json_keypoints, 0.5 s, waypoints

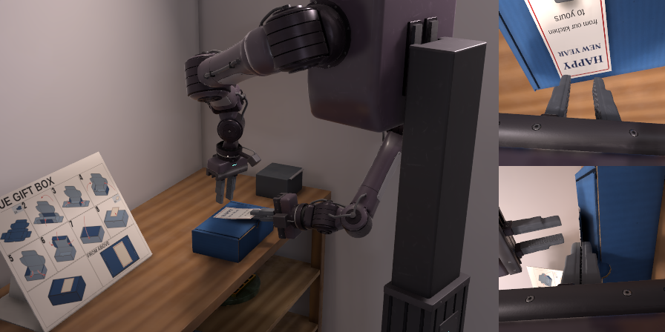R 432 -62 883, 96 22 -17, -17 -4 -98, 0. L 527 -39 914, 13 0 -99, 2 100 0, 26. Base. Camera -709 1177 1642, 64 -68 -35, -73 -68 0
{"right": {"points": [317.3, -88.9, 904.4, 434.1, -61.8, 893.3, 430.7, -62.7, 873.5]}, "left": {"points": [510.6, -38.9, 1032.9, 527.2, -15.7, 914.1, 526.3, -62.0, 914.0]}, "base": [0.0, 0.0, 0.000]}

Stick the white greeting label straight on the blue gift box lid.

{"right": {"points": [316.1, -89.0, 899.1, 433.0, -62.0, 888.0, 429.5, -62.9, 868.0]}, "left": {"points": [506.9, -39.2, 996.3, 523.7, -16.2, 877.5, 522.9, -62.5, 877.4]}, "base": [0.0, -0.2, 0.000]}
